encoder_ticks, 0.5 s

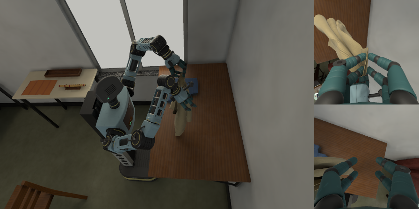R joints 125 14 -77 72 -91 104 -51, 524 -38 507, 53 0 -85, 28 -94 17, 40, tips 19 -28 131, 19 28 131, -19 29 131, -19 -29 131. L joints 155 31 -107 77 -56 85 49, 484 111 590, 56 -24 -79, 82 8 56, 0, tips 18 9 129, 19 -7 128, -19 -10 131, -19 5 129. Torso joints 689. Base. Camera 499 -617 1326, -16 57 -81, 99 9 -13
3474,2206,1167,2867,1010,3226,1470,40,19,-28,131,19,28,131,-19,29,131,-19,-29,131,3809,2397,831,2925,1415,3013,2600,0,18,9,129,19,-7,128,-19,-10,131,-19,5,129,689,0,0,2048

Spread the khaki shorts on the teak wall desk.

3465,2313,1205,2963,1034,3219,1589,55,19,-36,131,19,36,131,-19,36,131,-19,-36,131,3810,2397,832,2925,1415,3013,2601,0,18,-9,119,19,21,110,-19,22,109,-19,-21,110,689,0,0,2048
